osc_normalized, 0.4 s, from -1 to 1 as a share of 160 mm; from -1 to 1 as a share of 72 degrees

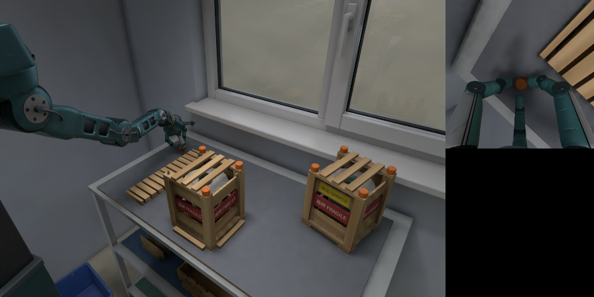R 736 39 48, 28 -3 -96, -96 9 -28, 33, tips 0 -24 152, 21 12 153, -22 12 153. Base. Camera -281 -651 775, 77 36 -53, 40 -92 -4

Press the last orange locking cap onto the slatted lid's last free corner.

[0.003, -0.001, -0.086, 0.000, 0.000, 0.000, 0.92, 0.000, 0.052, 0.000, -0.041, -0.022, 0.001, 0.041, -0.023, 0.001, 0.000, 0.000, 0.000]
